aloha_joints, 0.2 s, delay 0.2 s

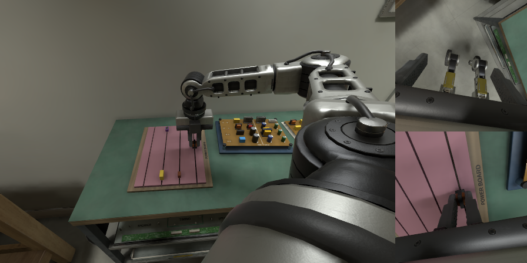R joints 78 79 -90 108 -96 79 -105, 381 -391 867, 0 0 -100, -72 -69 0, 15. L joints 105 37 -91 111 -76 93 -106, 388 113 1022, 0 0 -100, 0 -100 0, 110. Torso joints 392. Base. Head -50 40. Camera 95 -66 1275, 49 -59 -64, -77 -64 0
[1.832, 0.643, -1.588, 1.936, -1.326, 1.626, -1.841, 1.00, 1.359, 1.386, -1.566, 1.883, -1.673, 1.384, -1.827, 0.13, 0.392, 0.000, 0.000, 0.000, -0.874, 0.691]

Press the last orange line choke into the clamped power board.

[1.832, 0.643, -1.588, 1.936, -1.326, 1.626, -1.841, 1.00, 1.409, 1.443, -1.499, 1.843, -1.617, 1.488, -1.650, 0.00, 0.392, 0.000, 0.000, 0.000, -0.874, 0.691]
